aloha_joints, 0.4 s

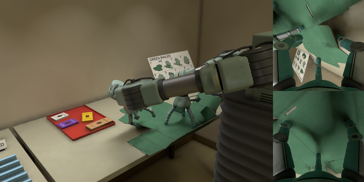R joints 73 15 -97 87 102 -93 -17, 487 -27 794, 0 0 -100, -49 87 0, 142, tips 0 -82 146, 72 41 146, -71 41 146. L joints 69 34 -83 61 138 -74 -57, 593 146 842, 0 -64 -76, 1 76 -64, 95, tips 0 56 146, 48 -28 146, -48 -28 146. Torso joints 381. Base. Camera -221 874 1367, 72 -61 -33, -65 -76 -3
[1.201, 0.596, -1.452, 1.070, 2.402, -1.285, -0.993, 0.67, 0.000, 0.056, 0.146, 0.048, -0.028, 0.146, -0.048, -0.028, 0.146, 1.276, 0.256, -1.691, 1.510, 1.777, -1.630, -0.297, 1.00, 0.000, -0.082, 0.146, 0.072, 0.041, 0.146, -0.071, 0.041, 0.146, 0.381, 0.000, 0.000, 0.000]

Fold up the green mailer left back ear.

[1.260, 0.532, -1.479, 1.165, 2.332, -1.226, -0.833, 0.67, 0.000, 0.056, 0.146, 0.049, -0.028, 0.146, -0.049, -0.028, 0.147, 1.254, 0.252, -1.696, 1.496, 1.750, -1.613, -0.306, 0.94, 0.000, -0.076, 0.149, 0.061, 0.038, 0.150, -0.069, 0.038, 0.148, 0.380, 0.000, 0.000, 0.000]
